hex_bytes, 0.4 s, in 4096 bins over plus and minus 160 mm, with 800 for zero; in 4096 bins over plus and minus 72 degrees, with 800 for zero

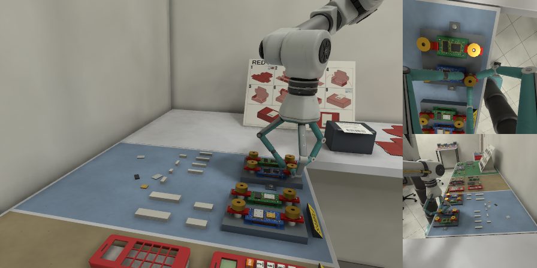R 217 287 579, 1 100 4, 80 2 -60, 29, tips 0 -21 167, 19 10 167, -18 10 167. Base. Camera 298, 0 30 95, 100 -2 0

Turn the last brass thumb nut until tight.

8057FE8047FF7FD2B7D53800800800800800800800800800800800800
